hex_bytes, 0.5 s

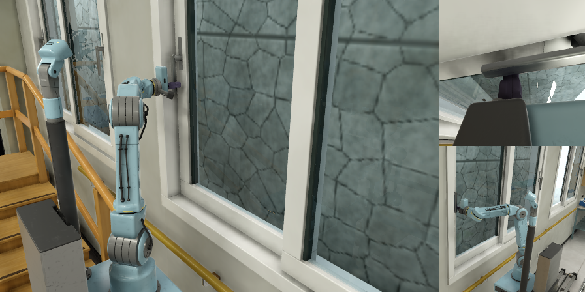R -171 249 1504, 79 0 61, 0 -100 0, 0. Base. Camera 1745, 0 32 95, 100 0 0

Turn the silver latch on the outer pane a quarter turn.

68E81869E7FC7FA80570D800809806
